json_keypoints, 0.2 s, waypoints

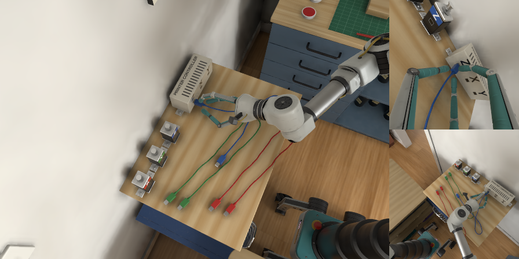R 659 -185 44, 85 -4 -52, 22 -88 43, 27, tips 0 -20 199, 17 9 199, -18 10 199. Camera 453 226 931, 21 -33 -92, -92 -39 -7
{"arm": {"points": [556.6, -180.3, 105.8, 654.1, -164.5, 33.6, 664.3, -205.7, 53.7], "thumb": [0.0, -19.8, 199.0], "index": [16.7, 9.5, 198.9], "middle": [-17.9, 10.2, 199.4]}}

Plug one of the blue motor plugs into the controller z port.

{"arm": {"points": [557.9, -180.4, 104.4, 655.5, -165.5, 32.6, 665.3, -204.9, 51.8], "thumb": [0.0, -19.5, 198.9], "index": [15.7, 8.5, 198.9], "middle": [-15.9, 9.2, 199.4]}}
